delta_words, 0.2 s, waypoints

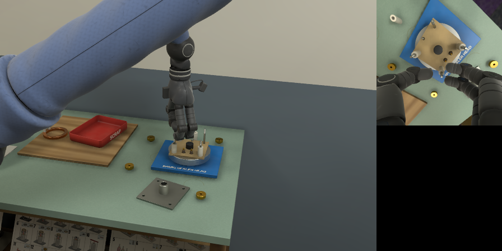R -10 518 1029, 1 100 1, 37 0 -93, 23, tips 0 -24 158, 15 22 160, -15 22 160. Base. Camera 620, 2 43 90, 100 -4 0

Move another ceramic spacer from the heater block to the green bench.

R left 4 down 9 near 11 tipnear 1 cw 2 open 1t500500501i500500500m500500500 B500500500
